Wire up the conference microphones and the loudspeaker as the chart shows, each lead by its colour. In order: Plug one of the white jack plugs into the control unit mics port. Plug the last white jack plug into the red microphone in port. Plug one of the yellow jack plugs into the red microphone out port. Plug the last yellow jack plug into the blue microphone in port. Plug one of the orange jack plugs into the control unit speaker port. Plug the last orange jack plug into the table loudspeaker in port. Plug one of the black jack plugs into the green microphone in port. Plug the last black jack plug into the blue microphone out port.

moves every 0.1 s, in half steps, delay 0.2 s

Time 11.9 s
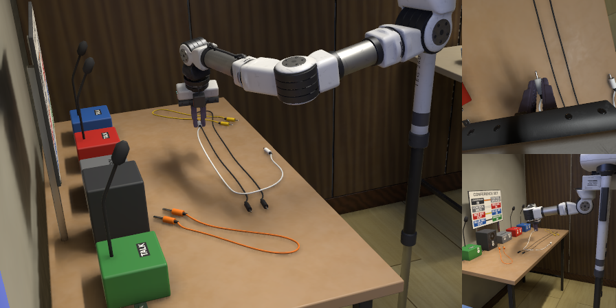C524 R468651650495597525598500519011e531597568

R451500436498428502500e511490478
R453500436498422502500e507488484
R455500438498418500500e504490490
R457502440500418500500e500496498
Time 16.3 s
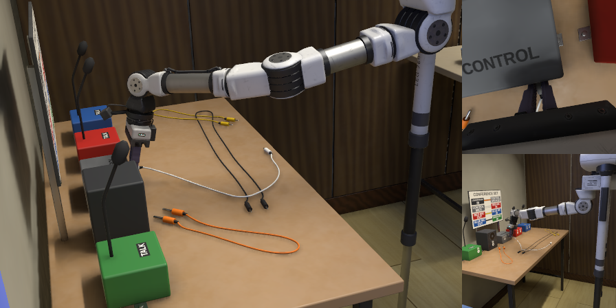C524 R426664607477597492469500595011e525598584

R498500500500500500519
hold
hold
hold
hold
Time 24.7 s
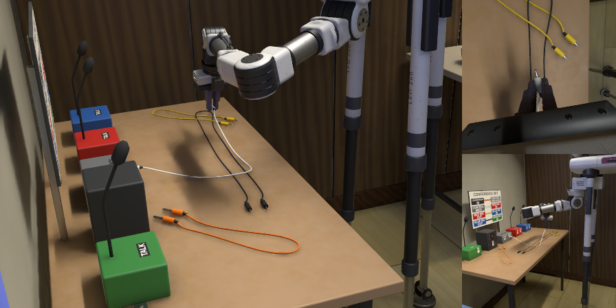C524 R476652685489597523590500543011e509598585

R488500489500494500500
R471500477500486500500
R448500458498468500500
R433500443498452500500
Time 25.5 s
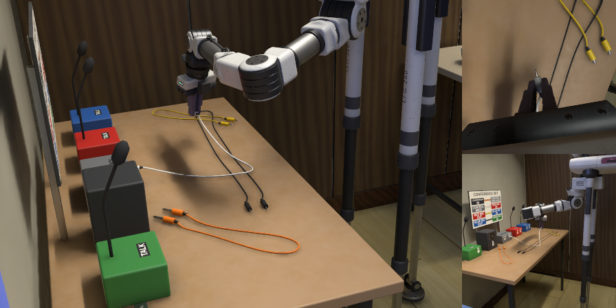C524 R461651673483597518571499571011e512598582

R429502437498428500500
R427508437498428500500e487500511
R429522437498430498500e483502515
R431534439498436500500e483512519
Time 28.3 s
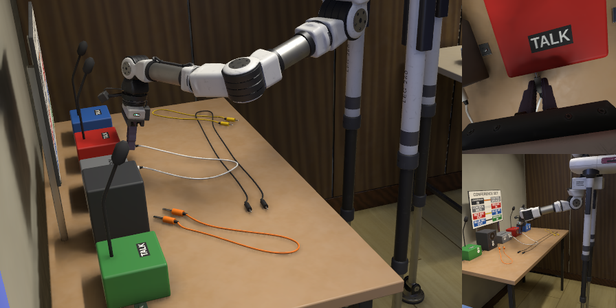C524 R418664644481598494469500595011e502603594

R486502495500500502500
R484504495e494492504
R482504495
R480504493
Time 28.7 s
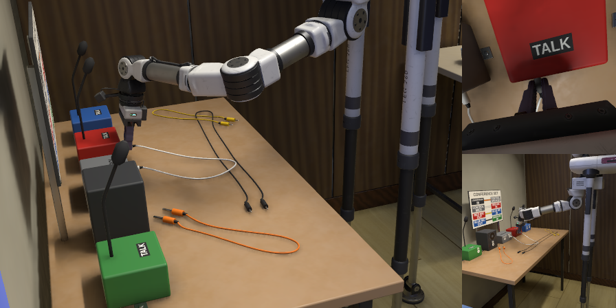C524 R417664643481598494469500595011e501603595

R484504495
hold
hold
R494502498
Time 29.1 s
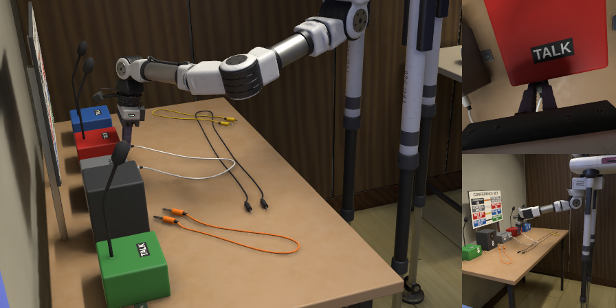C524 R415664643481598494469500595011e500602596

R500500500
R502500500
R504498500
hold
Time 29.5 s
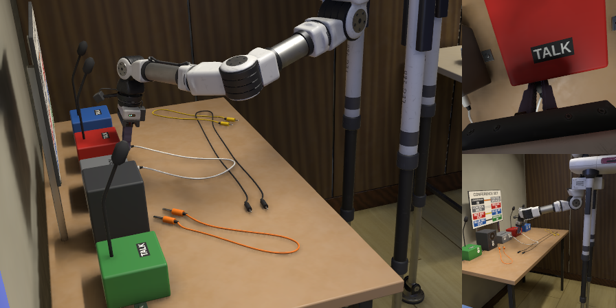C524 R415664643480598494469500595011e501602595

hold
R502498500
R500500500500500498519
hold
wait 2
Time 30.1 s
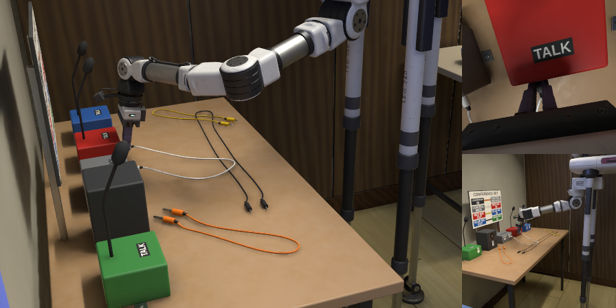C524 R415664643480598494469500595011e501602595

hold
hold
R500496500
R504482500
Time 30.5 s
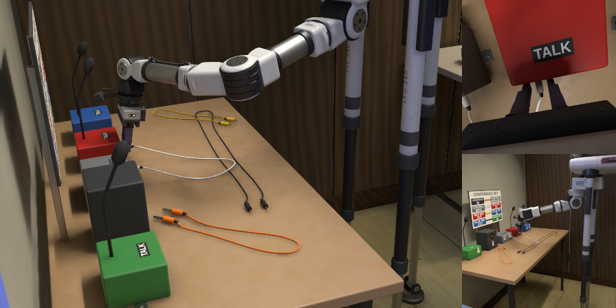C524 R415664643480598494469500595030e501602595

R512466507500504500500
R529454523500526500500
R548450544500554500500e515474475
R558462555500574500500e517480475
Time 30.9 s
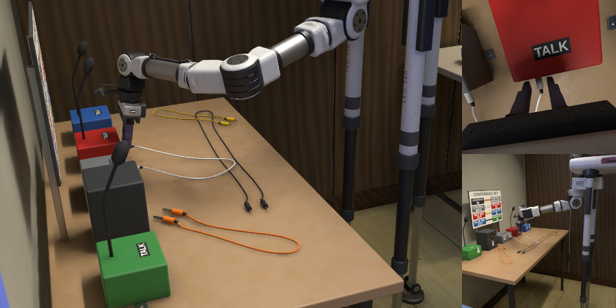C524 R417660643480598494470500596030e501601594

R559482559500586500500e517490479
R557494557502590500500e517500483
R554496553502592500500e513498487
R554498551502592500500
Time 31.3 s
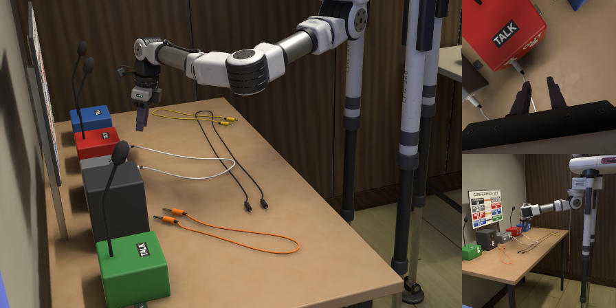C524 R428652654479598504521500598030e505597589

R552500548502592498500
R550500546502592498500
R550500544502592500500e494498506
R550500542502594500500e487494511
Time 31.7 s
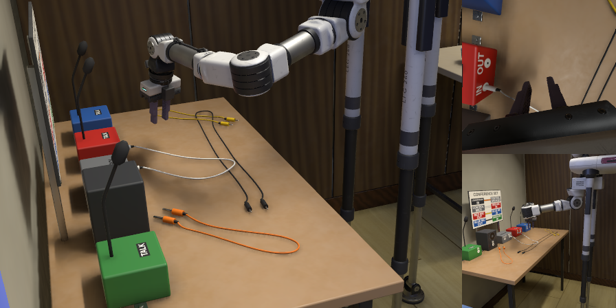C524 R440651666486597518578500562030e507597587

R550500540502594498500e483498517
R550500538502592498500e481500521
R548500538502592498500e475498529
R548500538502594498500e472498533
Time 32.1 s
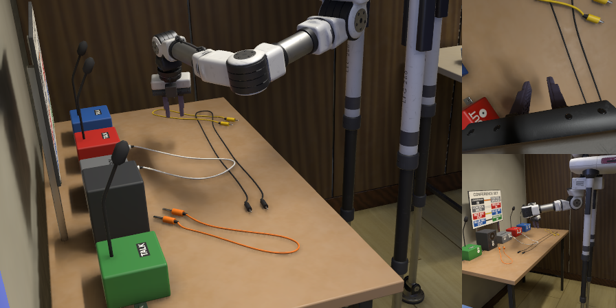C524 R450651675500597523600500497030e504597589

R550500538502594498500e470498537
R550500538502592498500e468498543
R550500536500592498500e468492543
R550500538500592498500e468492547
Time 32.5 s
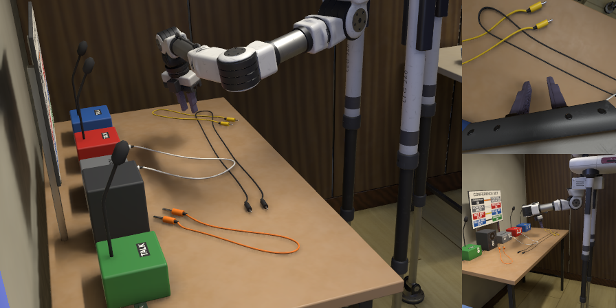C524 R461651684516597518574500433030e499597596

R552504540500592498500e468496553
R554512543500590498500e467498559
R554522545500588498500e469502563
R552538544500582498500e473508565
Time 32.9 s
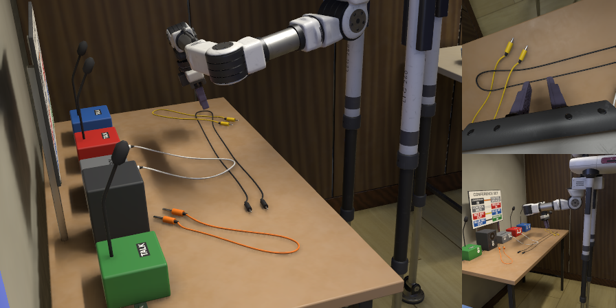C524 R472652692525597503514500401030e491595607

R548552538500572498500e479516561
R531554525500544498500
R513544513
R504524504
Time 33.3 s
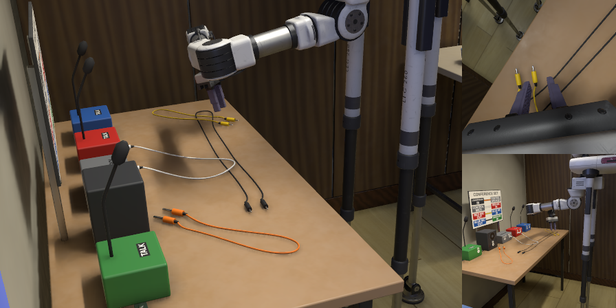C524 R484660702523597488455499411030e486597620

hold
R500500500
hold
hold
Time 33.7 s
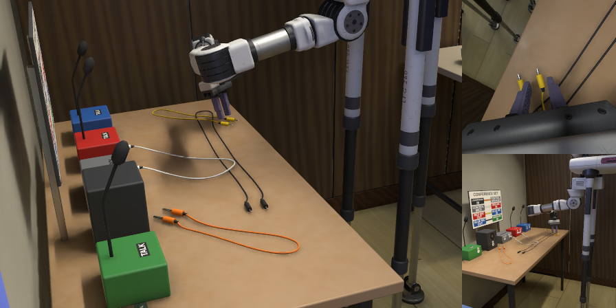C524 R485666703522597486449500414030e485600623

hold
R500506498502496500500
R500514496502492500500
R500522496500492500500
R498524498500494500500
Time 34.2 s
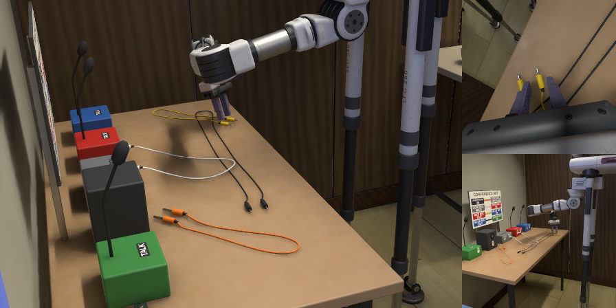C524 R485667703523597488451500413030e486601622

R498520498500496500500
R500516498
R500512500
hold
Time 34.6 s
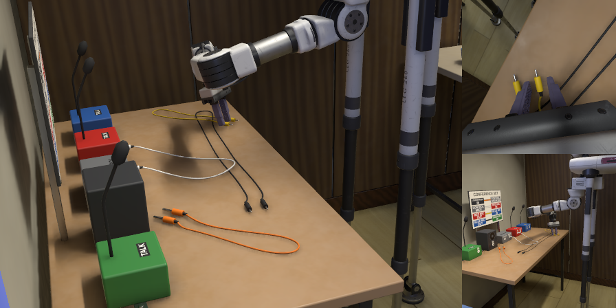C524 R485671702523597488454500411030e487603621

R500502500
R500502500500500500470
hold
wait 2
R498502498
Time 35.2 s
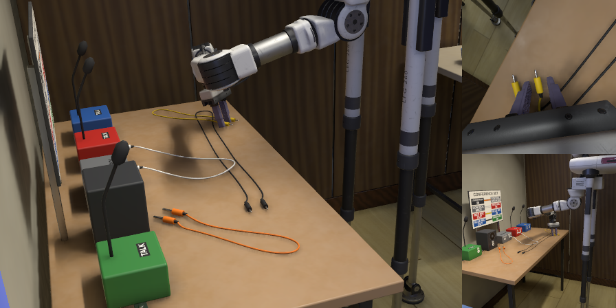C524 R485672702523597489454501411029e487604621

hold
hold
hold
R498484500
R496464498500494502500e496476496
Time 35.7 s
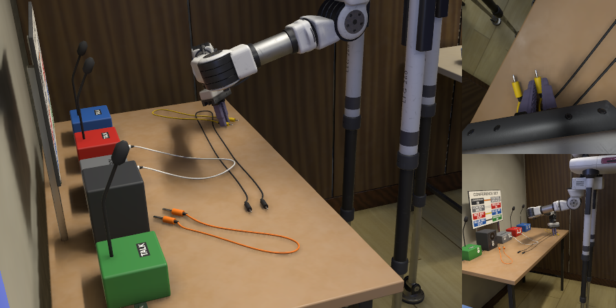C524 R485672703523597489454501411011e487604621

R488442491500468502500e501470478
R479430485500440500500e510476460
R467436478500422498500e518486449
R459448476500414500500e522490447
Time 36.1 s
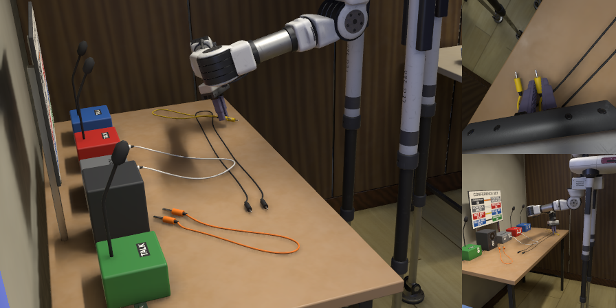C524 R484665702523597491464500407011e487600619

R453464474500410500500e524494449
R451476472500408500500e528498447
R451486470500408500500e530504451
R451494470498410502500e530502453
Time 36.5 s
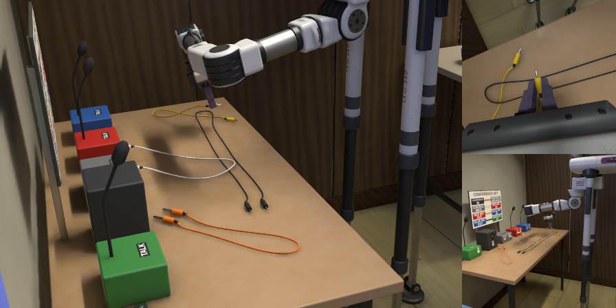C524 R476654697525597507525500403011e491598608

R449498472498410502500e528504459
R449500472500408500500e528506463
R451500470500408500500e528508467
R451500468498408502500e525502469
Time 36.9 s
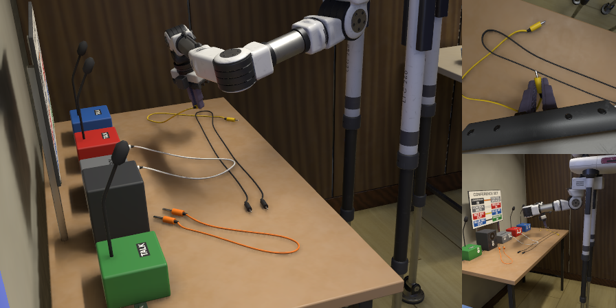C524 R465651690515597521581500441011e498598598

R449500468498408502500e519498477
R449502468500408502500e517500481
R450500466500408500500e513502487
R450500464500408500500e506502494
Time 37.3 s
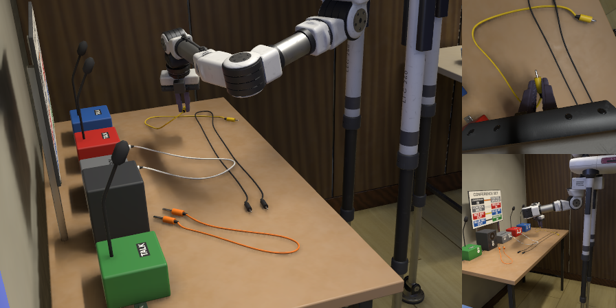C524 R454651683498597526600500507011e503599592

R448500462498406502500e500500500
R450502462498406502500e496500504
R448506460500408502500e492502510
R446512457500410500500e489504514
